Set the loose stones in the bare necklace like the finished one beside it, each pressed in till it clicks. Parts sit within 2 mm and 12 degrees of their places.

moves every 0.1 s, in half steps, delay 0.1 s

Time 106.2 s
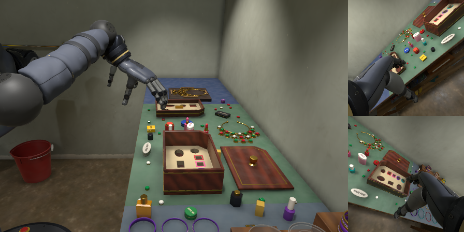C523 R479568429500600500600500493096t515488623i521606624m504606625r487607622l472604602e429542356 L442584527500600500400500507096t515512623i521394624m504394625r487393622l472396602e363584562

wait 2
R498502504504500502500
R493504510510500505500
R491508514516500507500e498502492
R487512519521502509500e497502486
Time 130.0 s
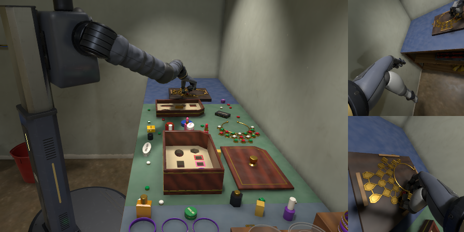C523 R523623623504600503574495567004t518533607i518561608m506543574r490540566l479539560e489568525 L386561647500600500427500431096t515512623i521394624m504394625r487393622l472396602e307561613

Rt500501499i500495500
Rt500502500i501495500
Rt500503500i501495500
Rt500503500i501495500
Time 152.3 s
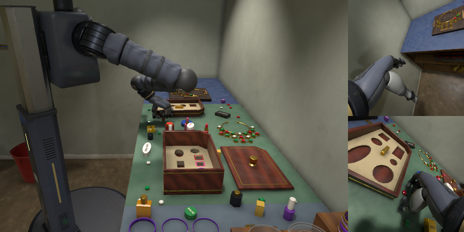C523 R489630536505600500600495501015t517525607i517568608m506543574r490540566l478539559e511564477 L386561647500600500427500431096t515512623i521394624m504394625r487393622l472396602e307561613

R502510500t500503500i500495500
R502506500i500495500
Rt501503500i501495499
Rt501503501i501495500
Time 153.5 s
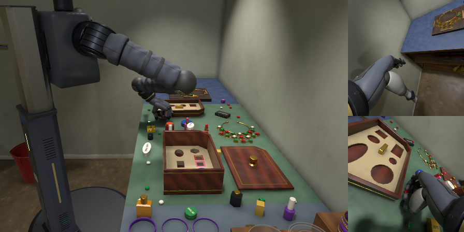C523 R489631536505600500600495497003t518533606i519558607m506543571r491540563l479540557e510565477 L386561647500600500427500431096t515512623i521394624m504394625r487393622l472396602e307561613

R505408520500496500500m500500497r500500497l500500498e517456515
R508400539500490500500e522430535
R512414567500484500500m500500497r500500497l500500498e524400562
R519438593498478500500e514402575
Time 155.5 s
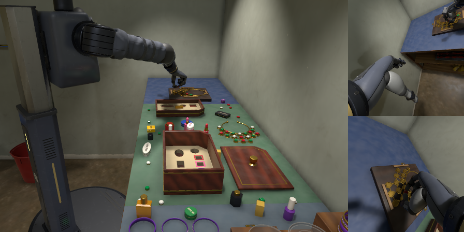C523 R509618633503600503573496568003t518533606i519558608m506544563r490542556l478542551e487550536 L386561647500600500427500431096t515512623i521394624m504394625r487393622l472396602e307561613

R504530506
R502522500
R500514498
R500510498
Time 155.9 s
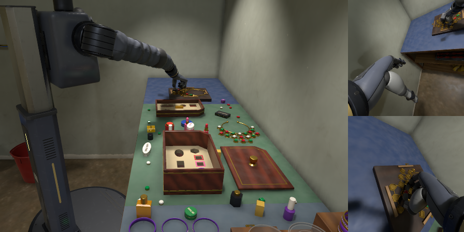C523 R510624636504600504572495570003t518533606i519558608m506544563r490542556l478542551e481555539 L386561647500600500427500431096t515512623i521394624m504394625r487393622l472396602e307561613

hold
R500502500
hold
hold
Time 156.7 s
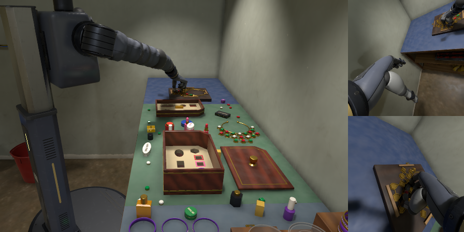C523 R510625635504600504572495570003t517534606i518559608m506544563r490542556l478542551e481555539 L386561647500600500427500431096t515512623i521394624m504394625r487393622l472396602e307561613

R500490498t500496500i500503499
R502484496t500496500i500504499
Rt500499500i499504500m500499503r500499502l500499502
Rm500500506r500499504
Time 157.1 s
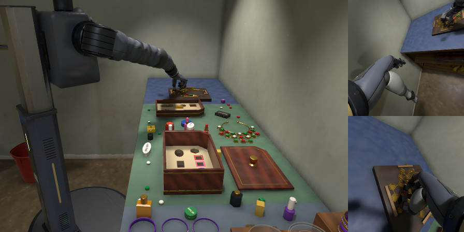C523 R510623635504600504571495570010t517529606i518563607m506544563r490542556l478542551e482554539 L386561647500600500427500431096t515512623i521394624m504394625r487393622l472396602e307561613

R500500500m500500506r500499503l501498505
Rm500500506r500499506l500499504
R500498500t500504500i500496500m500500506r500499507l501498506
Rt500505500i500495500
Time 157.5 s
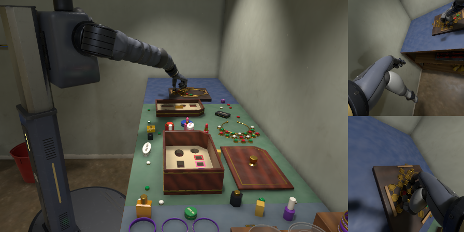C523 R510623635504600504572495570009t517530607i518564608m506544571r490540562l478540556e483554538 L386561647500600500427500431096t515512623i521394624m504394625r487393622l472396602e307561613

R502498500i501495500m500500502
Ri501495500
Rt500501500i501495500
R500500500t500501500i500495500
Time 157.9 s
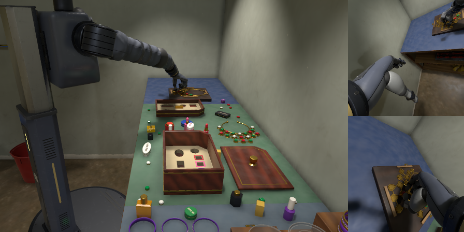C523 R510623635504600504572495570001t517535607i519558608m506544574r490540566l479539560e482554538 L386561647500600500427500431096t515512623i521394624m504394625r487393622l472396602e307561613

R500502500t500502500i500495500
Rt500503500i500495500
R500502500t500504500
R500506500
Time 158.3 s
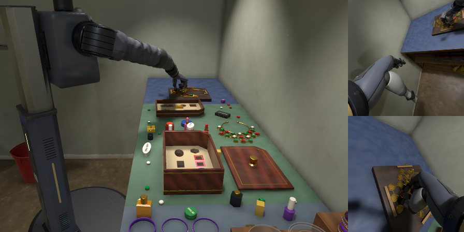C523 R510623635504600504572495570000t517537607i519552608m506544574r490540566l479539560e482554539 L386561647500600500427500431096t515512623i521394624m504394625r487393622l472396602e307561613

R498512500t500504499
R498516498t500502499i500499499
R500520498t501504498i501496498m500500499r500500499l500501499
R500522498t502507496i502492495m500500497r500500497l500500497
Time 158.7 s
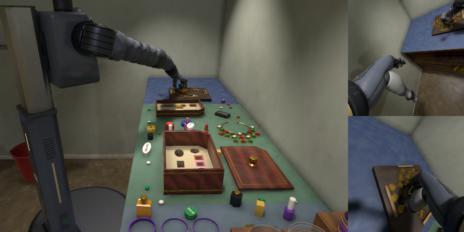C523 R510624636504600504572494570000t517540606i519551607m506544574r490540566l479539560e481555539 L385560647500600500427500431096t515512623i521394624m504394625r487393622l472396602e307561613

R500524498t502510495i502489494l501500497
R500524498t502510495m500500497r500500497l501500497
R500522498m500500497r500500497l501501497
R500522498498502502500m500500497r500500497
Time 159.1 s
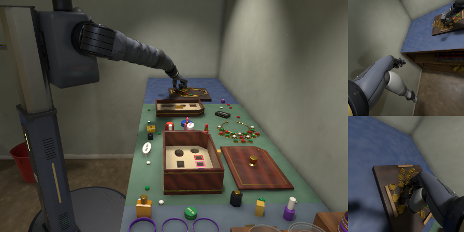C523 R510624636504600505571494570000t517540605i520550606m507544570r490540563l479539556e480555539 L385560647500600500427500431096t515512623i521394624m504394625r487393622l472396602e307561613

Rm500500497r500500497l500500498
Rm500500497r500500497l500500498
R502504502500500500500m500500497l500500498
Rm500500497r500501498l500501498
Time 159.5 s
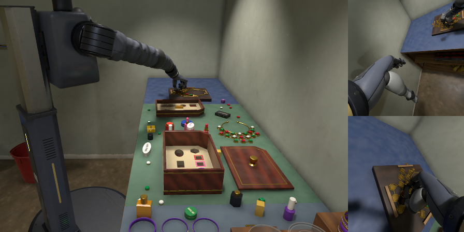C523 R510624636504600504572494569000t517540605i520550606m507544566r491540559l479540553e480555540 L385560647500600500427500431096t515512623i521394624m504394625r487393622l472396602e307561613

hold
Rt502511494m500501498r499501498
Rr499501499l500501499
R500500500
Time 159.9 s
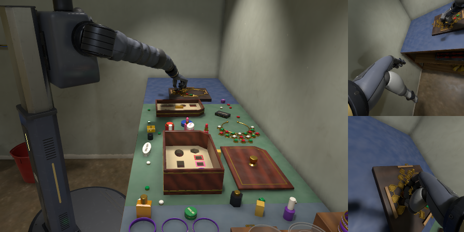C523 R510624636504600505572494569000t517540605i520550607m507544563r490541557l479541552e481555539 L385561647500600500427500431096t515512623i521394624m504394625r487393622l472396602e307561613

Rr500502499l500501499
Ri502491494
hold
Rt502510494i502492494
Rt502508495i502494495l500500501
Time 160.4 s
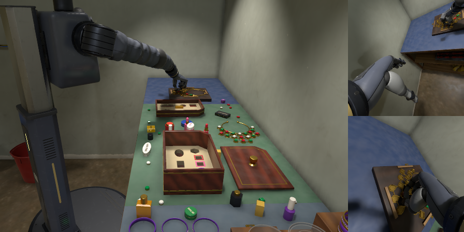C523 R510624636504600504572494569000t517540606i520550607m507545563r490543556l478542551e481555539 L386561647500600500427500431096t515512623i521394624m504394625r487393622l472396602e307561613

Rt501500499i500504499m500500503r500500503l501498502
Rt500489501i499516501m500497506r500499504l501498504
Rt500484502i498520502m500499510r500498508l501498507
Rt499486502
Rt500492500m499501505
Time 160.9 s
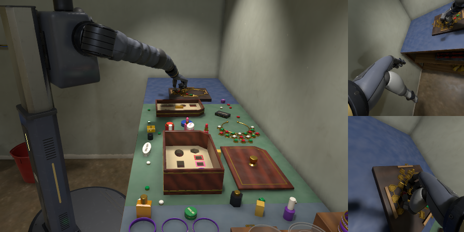C523 R510624636504600504572494569012t517528607i518567608m507543571r490541562l479539557e481555539 L386561647500600500427500431096t515512623i521394624m504394625r487393622l472396602e307561613

Rt500498500i500501500r500500502l500500502
Ri500499500m500500501
Rt500501500r500499501
hold
R500496498
R500490496498500500500t500501500i500499500
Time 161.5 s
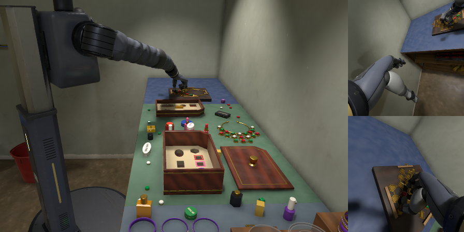C523 R510624636504600504572494569017t517524607i518569608m506543574r490540566l479539559e481555539 L386561647500600500427500431096t515512623i521394624m504394625r487393622l472396602e307561613

R505484488
R515478477500502502500
R534476460500504502500
R556478441500506500500
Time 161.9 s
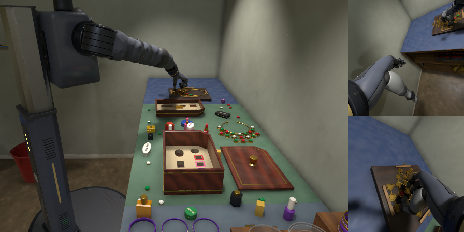C523 R511621634504600504572495569016t517525607i518568608m506543574r490540566l479539559e485553536 L385561647500600500427500431096t515512623i521394624m504394625r487393622l472396602e307561613

R569480422500506500500
R579482411500508500500e575480416
R586484405500508500500
R586486403500508502500
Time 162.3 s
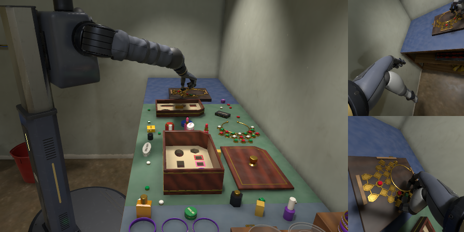C523 R525616618504600504576494565016t517525607i518568608m506543574r490540566l479539559e501551521 L386561647500600500427500431096t515512623i521394624m504394625r487393622l472396602e307561613

R586490403500508502500
R586492403498508500500e537486416
R586496401498508500500e531488420
R586496403500508500500e526488425
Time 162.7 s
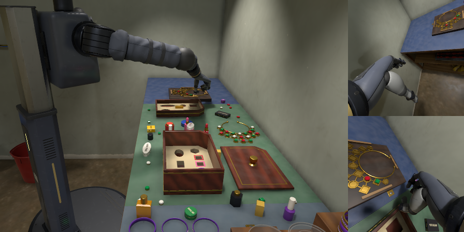C523 R544614598504600503579495561016t517525607i518568608m506543574r490540566l479539559e511548503 L386561647500600500427500431096t515512623i521394624m504394625r487393622l472396602e307561613

R586502403500510500500e518492425
R588504403500510500500e514494435
R586510403500508502500e510498440
R586516403500508500500e505502446
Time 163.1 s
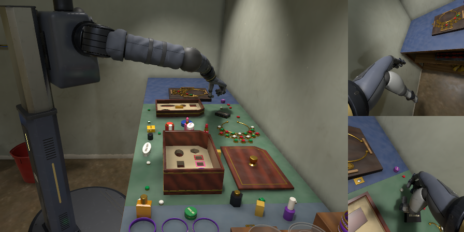C523 R562614577504600503583495555016t517525607i518568608m506543574r490540566l479539559e516546487 L386561647500600500427500431096t515512623i521394624m504394625r487393622l472396602e307561613

R582524407500508500500e502506458
R575536412500508500500e500510470
R564544430500506500500
R543550452500504500500
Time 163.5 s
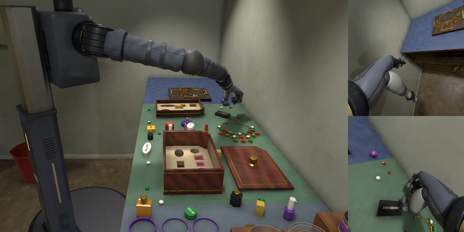C523 R579619557504600503586495550016t517525607i518568608m506543574r490540566l479539559e516547478 L386561647500600500427500431096t515512623i521394624m504394625r487393622l472396602e307561613

R524544473
R509528488500502498500
R504512498
R500506500
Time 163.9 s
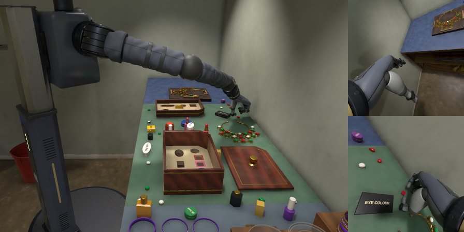C523 R586628550504600503587495549016t517525607i518568608m506543574r490540566l479539559e515552479 L386561647500600500427500431096t515512623i521394624m504394625r487393622l472396602e307561613

hold
hold
hold
hold
R502512500t500504500i500495500
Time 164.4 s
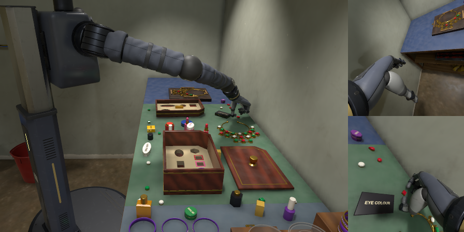C523 R586629550505600503587495548016t517525607i518568608m506543574r490540566l479539559e515552479 L386561647500600500427500431096t515512623i521394624m504394625r487393622l472396602e307561613

R504524502
R504524502t500504500i500495500
R502512502i500494500
R500506498498500500500t500502500i501494500
